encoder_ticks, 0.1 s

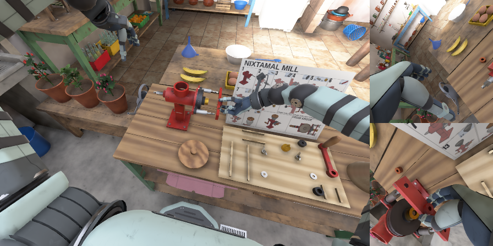R joints 107 37 61 87 19 -40 74, 551 -31 173, 0 100 -1, 2 -1 -100, 22, tips 13 24 104, 20 59 105, 4 59 105, -8 36 47. L joints 149 42 51 84 68 -19 -50, 556 306 345, 0 0 -100, -100 0 0, 81, tips 13 10 103, 18 -89 104, 3 -89 105, -11 -90 102. Torso joints 685. Base. Camera 126 17 607, 56 13 -82, 23 -97 0
3266,2470,2738,3039,2269,1589,2889,22,13,24,104,20,59,105,4,59,105,-8,36,47,3745,2524,2628,3003,2817,1835,1481,81,13,10,103,18,-89,104,3,-89,105,-11,-90,102,685,0,0,2048

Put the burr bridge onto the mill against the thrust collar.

3268,2471,2739,3044,2270,1597,2893,7,16,51,93,18,44,101,4,43,99,-8,36,47,3745,2524,2628,3003,2817,1835,1481,81,13,10,103,18,-89,104,3,-89,105,-11,-90,102,685,0,0,2048
